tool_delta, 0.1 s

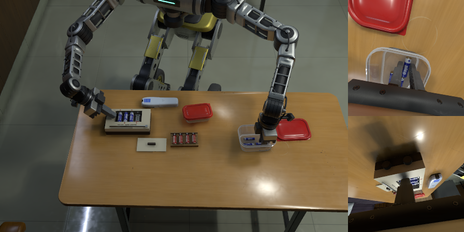R -263 1177 978, 65 76 -1, 1 1 100, 0. L 331 1215 862, -1 100 1, 4 1 -100, 17. Base. Camera 1755, -1 77 64, 100 1 0

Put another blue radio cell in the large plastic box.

R508501507500502501501 L499500486500500500500 B500500500
